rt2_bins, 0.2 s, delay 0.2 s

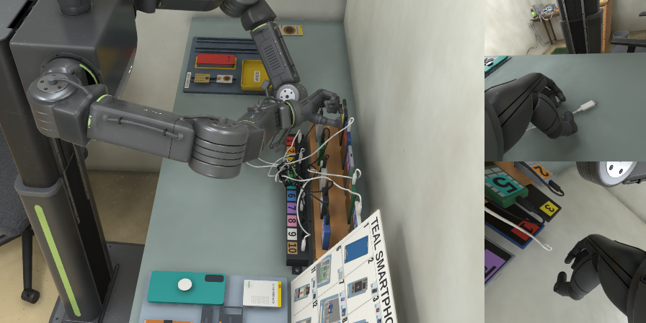R 622 51 233, 98 -12 -14, 12 99 0, 9, tips 14 24 90, 15 55 91, 5 36 63, -8 34 56, -18 33 50. L 373 161 25, -30 27 -92, 68 74 0, 11, tips 14 -22 90, 15 -56 92, 5 -37 62, -9 -34 55, -18 -32 50. Base. Camera 492 -991 1109, -7 70 -71, 99 11 0

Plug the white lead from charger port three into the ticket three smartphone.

0 128 128 128 128 128 128 228 128 128 128 128 128 128 128 128 128 128 128 128 128 128 128 125 131 120 128 128 128 224 128 128 128 128 128 128 128 128 129 129 128 129 128 128 128 128 128 128
